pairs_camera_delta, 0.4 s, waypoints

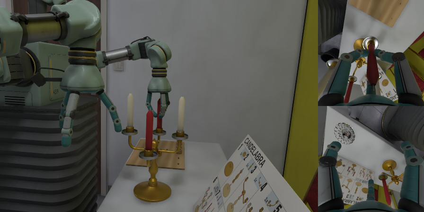R -176 54 553, -4 98 17, 10 -17 98, 142, tips 0 -82 147, 71 41 147, -71 41 147. L 1 33 955, 0 99 16, 66 -12 74, 16, tips 0 17 146, 12 -7 146, -15 -8 146. Base. Camera 464, 4 -98 -17

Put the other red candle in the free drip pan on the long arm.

R: position x=+0 y=+0 z=+0 | L: position x=+1 y=-21 z=-3 grip=+11 thumb thumb_x=+0 thumb_y=+6 thumb_z=+0 index index_x=+7 index_y=-4 index_z=+0 middle middle_x=-6 middle_y=-3 middle_z=+0 | base forward=+0 left=+0 turn_left=+0.0
